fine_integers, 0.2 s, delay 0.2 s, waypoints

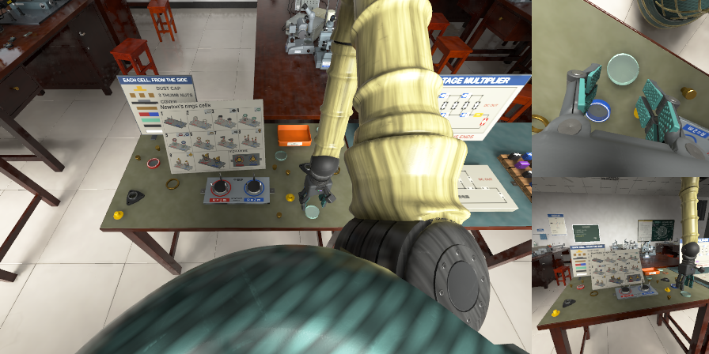R 363 -472 44, -1 0 -100, 46 89 0, 66. Base. Head -38 54. Camera 108 -46 833, 47 -36 -81, -62 -79 0
36264,-47172,4424,-7495,-30438,2,6642,0,0,0,-6632,9365

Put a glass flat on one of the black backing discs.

36453,-47332,539,-7465,-30469,-19,6644,-8,0,6,-6628,9363
